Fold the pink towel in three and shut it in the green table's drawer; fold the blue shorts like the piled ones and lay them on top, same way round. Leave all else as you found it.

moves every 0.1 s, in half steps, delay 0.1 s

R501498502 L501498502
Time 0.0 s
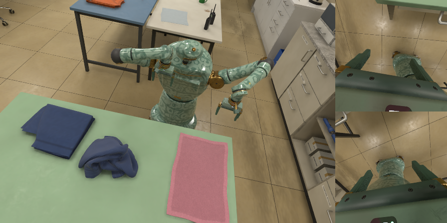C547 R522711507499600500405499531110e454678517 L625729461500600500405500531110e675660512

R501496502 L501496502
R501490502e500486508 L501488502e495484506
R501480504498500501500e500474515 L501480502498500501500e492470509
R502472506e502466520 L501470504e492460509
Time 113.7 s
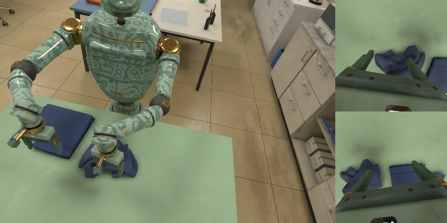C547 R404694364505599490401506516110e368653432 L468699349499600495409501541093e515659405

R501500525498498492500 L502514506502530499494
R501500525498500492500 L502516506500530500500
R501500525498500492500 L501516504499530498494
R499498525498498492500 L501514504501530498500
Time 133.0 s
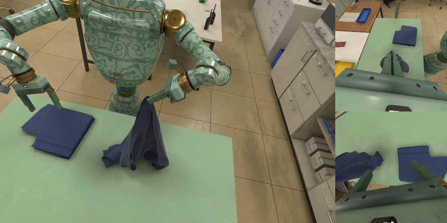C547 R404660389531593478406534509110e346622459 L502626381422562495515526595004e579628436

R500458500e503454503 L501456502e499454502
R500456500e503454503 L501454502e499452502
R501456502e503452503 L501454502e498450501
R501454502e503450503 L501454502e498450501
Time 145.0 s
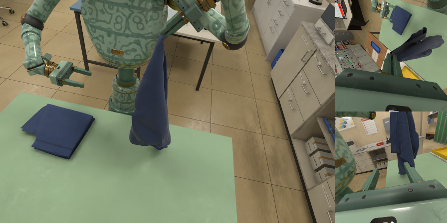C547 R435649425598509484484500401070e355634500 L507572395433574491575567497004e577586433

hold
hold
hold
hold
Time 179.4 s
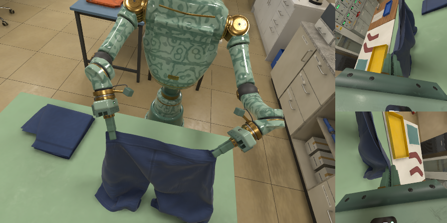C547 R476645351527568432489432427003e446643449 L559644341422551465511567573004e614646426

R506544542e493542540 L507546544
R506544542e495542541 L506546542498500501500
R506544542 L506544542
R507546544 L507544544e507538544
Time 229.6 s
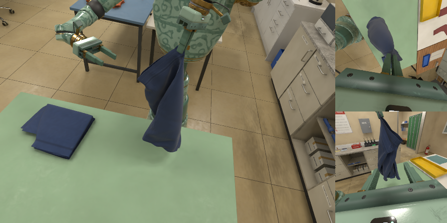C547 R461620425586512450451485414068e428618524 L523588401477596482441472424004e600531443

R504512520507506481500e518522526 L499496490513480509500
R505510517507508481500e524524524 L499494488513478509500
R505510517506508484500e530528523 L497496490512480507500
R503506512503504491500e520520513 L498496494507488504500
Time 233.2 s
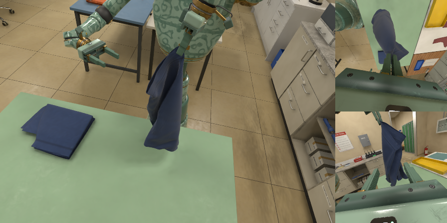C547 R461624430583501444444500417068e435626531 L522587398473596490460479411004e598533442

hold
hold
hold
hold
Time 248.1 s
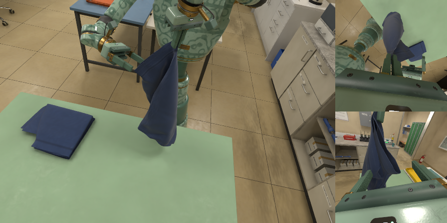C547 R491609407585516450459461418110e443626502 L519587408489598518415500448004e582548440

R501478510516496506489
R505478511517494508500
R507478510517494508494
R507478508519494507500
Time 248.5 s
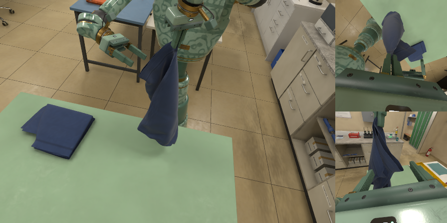C547 R491605409586526456463470412093e437619500 L519587408489598518415500448004e582548440

R507478508519494507494
R505478511517494508500
R505476511517494508495
R507476510517496508500
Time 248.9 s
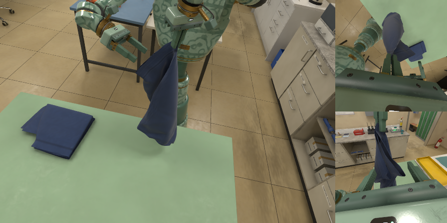C547 R492600411586536463469481407082e433612496 L519587408489598518415500448004e582548440

R507478510517496508494
R507478510519494507500
R507478508519494507494
R507478508517494508500
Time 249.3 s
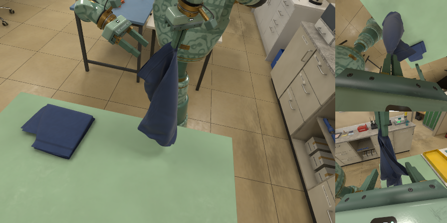C547 R493596413585545472473492404070e430604491 L519587408489598518415500448004e582548440

R507478508517494508500
R504486507
R501494504
hold
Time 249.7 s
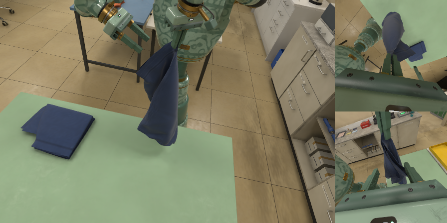C547 R494593414584550479476500403070e430598487 L519587408489598518415500448004e582548440

hold
hold
hold
hold
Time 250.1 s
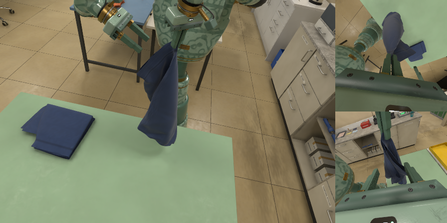C547 R494592414584550479476500403070e430598487 L519587408489598518415500448004e582548440

hold
hold
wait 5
R501500502500500500497
R504500501
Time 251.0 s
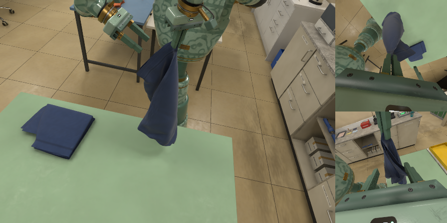C547 R494592414584550479476500403070e430598487 L519587408489598518415500448004e582548440

R510500499
R513498500
R513498500
R513500500
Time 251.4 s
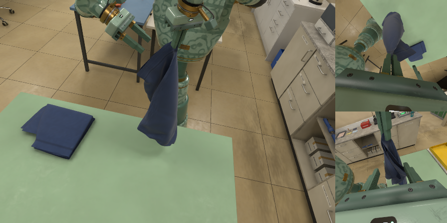C547 R496593414584550479476500403067e430598486 L519587408489598518415500448004e582548440

R513500500
R513500500
R513500500500500500497
R512500499500500500497
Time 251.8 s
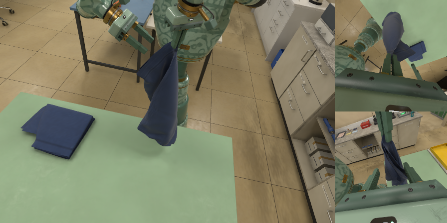C547 R499593413584550479476500403067e431598485 L519587408489598518415500448004e582548440

R512500499
R510500499
R511500501
R513500500
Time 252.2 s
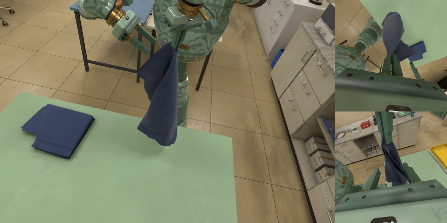C547 R501593413584550479476500403064e433599484 L519587408489598518415500448004e582548440

R513500500
R513500500
R513502500
R510502499
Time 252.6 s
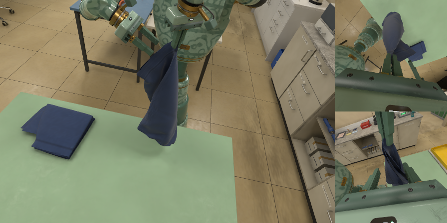C547 R504593412584550479476500403064e434599483 L519587408489598518415500448004e582548440

R510504499
R510504499
R511504501
R511504501
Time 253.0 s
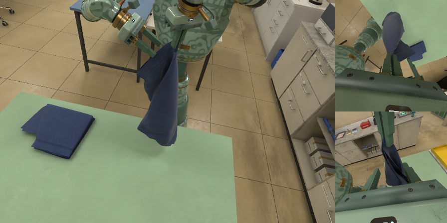C547 R506594412584550479476500403064e435600483 L519587408489598518415500448004e582548440

R510504499
R510504499
R510504499
R512506499
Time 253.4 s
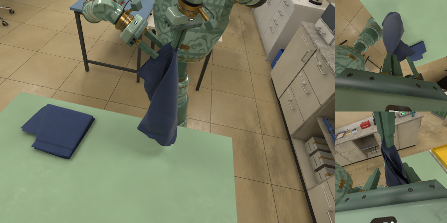C547 R508596412584550479476500403064e436601482 L519587408489598518415500448004e582548440

R512506499
R511504501
R511502501
R510504499
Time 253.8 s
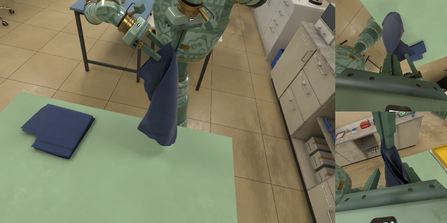C547 R510597411584550479476500403064e437602481 L519587408489598518415500448004e582548440

R510504499
R510504499
R510504499
R510504499
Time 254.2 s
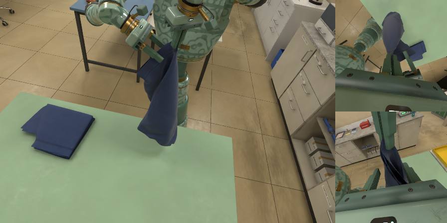C547 R512598411584550479476500403064e438602480 L519587408489598518415500448004e582548440

R510504499
R510504499
R510504499
R511504501
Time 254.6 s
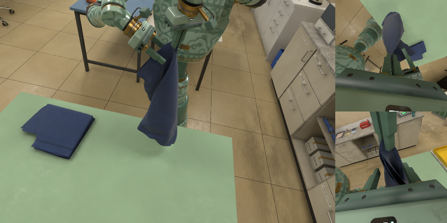C547 R514599410584550479476500403064e440603480 L519587408489598518415500448004e582548440

R509504502500500500489
R504504501
R502502501500500500478
R501502502
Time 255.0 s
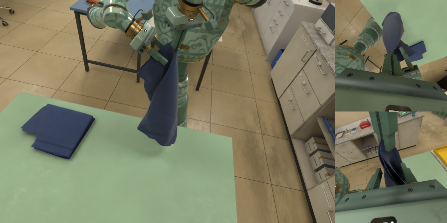C547 R516600410584550479476500403041e440604479 L519587408489598518415500448004e582548440

R501502502500500500490
R501502502500500500490
R501502502500500500490
R501502502500500500490
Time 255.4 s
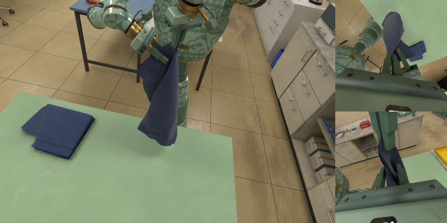C547 R516601410584550479476501403021e441604480 L519587408489598518415500448004e582548440

R501500502500500500494
hold
hold
hold
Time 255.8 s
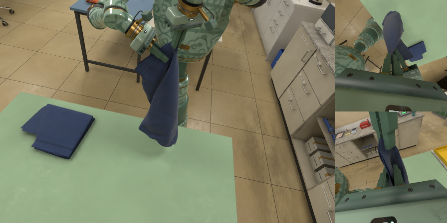C547 R516601410584550480476501403014e441604480 L519587408489598518415500448004e582548440

hold
R501498502
hold
hold
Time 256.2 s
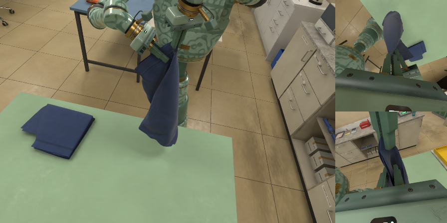C547 R516601410584550480476501403014e441604480 L519587408489598518415500448004e582548440

hold
hold
hold
hold
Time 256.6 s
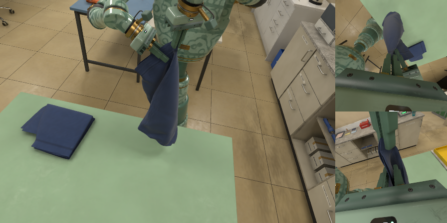C547 R516601410584550480476501403014e441604480 L519587408489598518415500448004e582548440

hold
hold
hold
hold
hold
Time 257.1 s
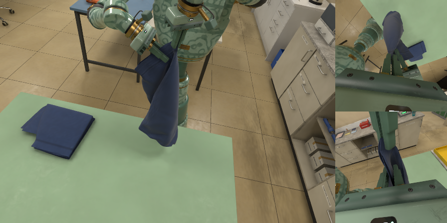C547 R516601410584550480476501403014e441604480 L519587408489598518415500448004e582548440

hold
hold
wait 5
R497502503
R493506504
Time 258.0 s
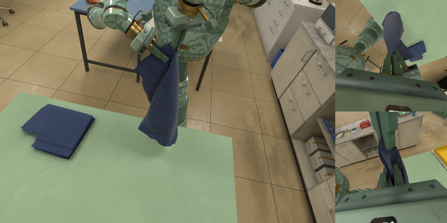C547 R516601410584550480476501403014e441604480 L519587408489598518415500448004e582548440

R493508504
R493508504
R493508504
R493508504
